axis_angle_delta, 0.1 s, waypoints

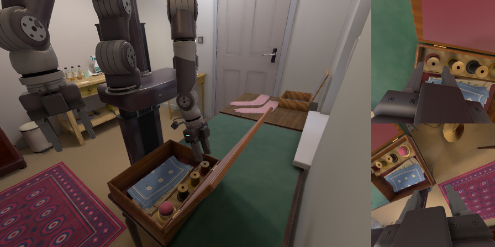R 194 -429 1069, 4 4 -100, -28 -96 -5, 60. L 338 -94 859, 28 0 -96, -2 -100 0, 43. Base. Camera 611 -526 1269, -56 69 -47, 80 60 -6

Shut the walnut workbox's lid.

right position: 4.7 1.1 1.2; rotation: 0.19 -0.20 -0.96 12.7
left position: -1.1 5.1 2.4; rotation: 0.13 0.98 0.12 5.0; gripper: 4.4
base: 0.0 0.0 0.0
